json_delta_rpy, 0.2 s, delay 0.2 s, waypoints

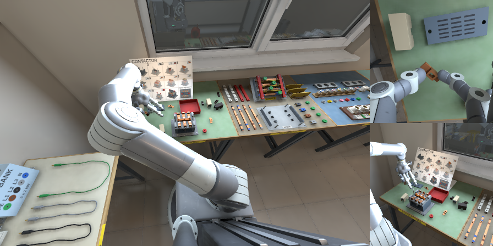R 545 382 69, 0 -1 -100, -7 -100 1, 20, tips 0 -22 175, 30 108 170, 0 21 178, -30 112 167. Base. Head -3 56. Camera 11 153 702, 56 -3 -83, -6 -100 0

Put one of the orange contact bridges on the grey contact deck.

{"arm": {"position": {"x": -17.6, "y": -50.9, "z": 71.5}, "rotation": {"roll": -0.3, "pitch": 0.0, "yaw": -13.2}, "grip": 0.03, "thumb": {"thumb_x": 0.0, "thumb_y": 6.0, "thumb_z": -2.0}, "index": {"index_x": 0.0, "index_y": -6.5, "index_z": 3.4}, "middle": {"middle_x": 0.0, "middle_y": -9.1, "middle_z": -3.1}, "ring": {"ring_x": 0.0, "ring_y": -8.2, "ring_z": 4.6}}}
